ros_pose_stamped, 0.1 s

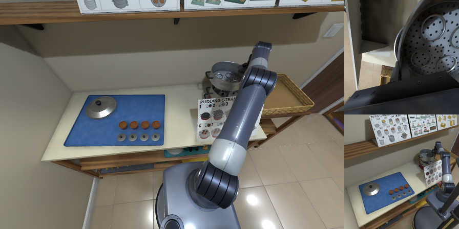R 608 -374 1033, -1 0 -100, 87 50 -1, 4. Base. Head -6 54. Camera 15 144 1593, 58 -6 -81, -10 -99 0
pose: {position: {x: 0.6082, y: -0.3739, z: 1.0330}, orientation: {x: -0.501, y: -0.865, z: 0.003, w: 0.005}}
gripper: {position: 0.0041}
base: {forward: 0.0000, left: 0.0000, turn_left: 0.000}
head: {pan: -0.101, tilt: 0.949}

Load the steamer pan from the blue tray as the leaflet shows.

pose: {position: {x: 0.6097, y: -0.3836, z: 1.0353}, orientation: {x: -0.502, y: -0.865, z: -0.002, w: 0.000}}
gripper: {position: 0.0004}
base: {forward: 0.0000, left: 0.0002, turn_left: 0.000}
head: {pan: -0.100, tilt: 0.949}
